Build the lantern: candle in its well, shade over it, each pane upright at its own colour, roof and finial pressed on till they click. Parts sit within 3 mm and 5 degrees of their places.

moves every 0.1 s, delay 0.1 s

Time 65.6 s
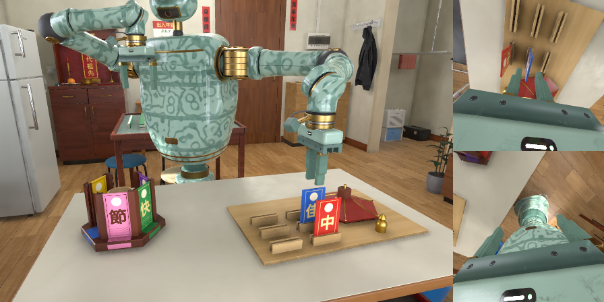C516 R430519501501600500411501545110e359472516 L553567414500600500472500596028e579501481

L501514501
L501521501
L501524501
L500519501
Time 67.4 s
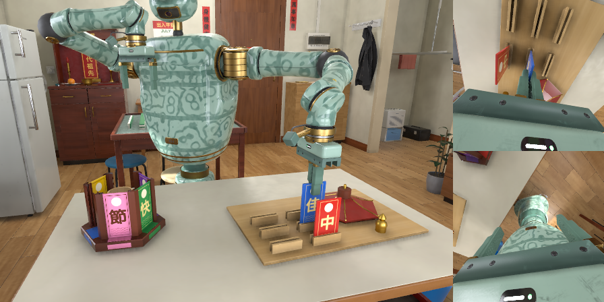C516 R430519501501600500411501545110e359472516 L553574414500600500473500596003e579502480

L473460499500510500500
L461464498500512500500
L453470497501514500500
L449474496501514500500
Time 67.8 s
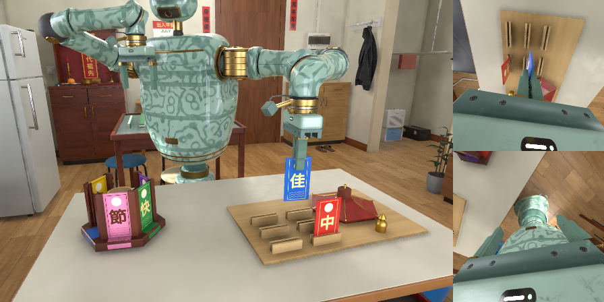C516 R430519501501600500411501545110e359472516 L540558414500600499488501599003e577501478

L446478496500513500500e480492472
L446481497500513500500e477490472
L446483497500513500500e473488471
L445486497500513500500
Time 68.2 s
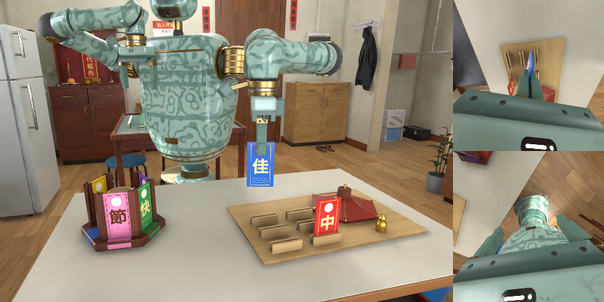C516 R430519502500600500411501545110e359472516 L518549412501600500507500600003e569498466

L444486496500513501500
L444488497500514501500
L444489497500514501500
L444490496500513500500
